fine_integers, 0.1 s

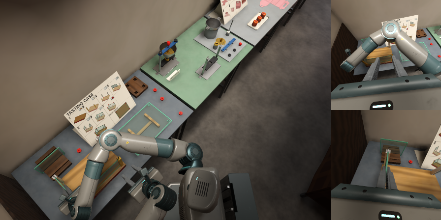R 740 -111 149, 56 -53 -64, -69 -72 0, 4. L 377 -110 454, 50 -50 -71, -71 -71 0, 45. Base. Camera 296 129 1437, -8 -48 -87, -100 5 6
74020,-11141,14916,24062,-9633,11282,351,37698,-10999,45423,24539,-10199,10199,4467,0,0,0

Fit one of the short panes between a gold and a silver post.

74052,-11106,14130,24071,-9645,11235,0,37714,-11004,45408,24541,-10207,10209,4467,-7,0,1
